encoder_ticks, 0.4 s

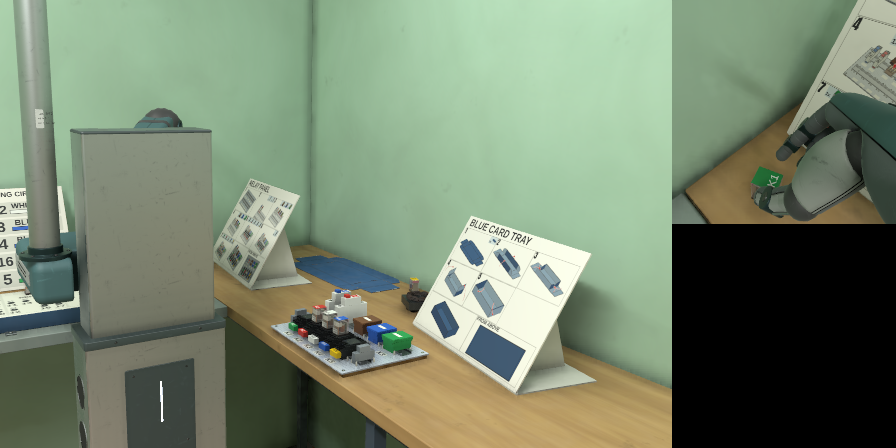R joints 32 67 69 -2 50, 721 -375 62, 50 23 -83, 34 -94 -6, 19, tips 15 23 125, 15 71 126, 7 43 74. Torso joints 679. Base. Camera -1361 367 556, 83 -52 -19, -53 -85 2
2415,2805,2839,2031,2619,19,15,23,125,15,71,126,7,43,74,679,0,0,2048

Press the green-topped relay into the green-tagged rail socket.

2412,2849,2809,2013,2620,19,15,23,125,15,71,126,7,43,74,679,0,0,2048
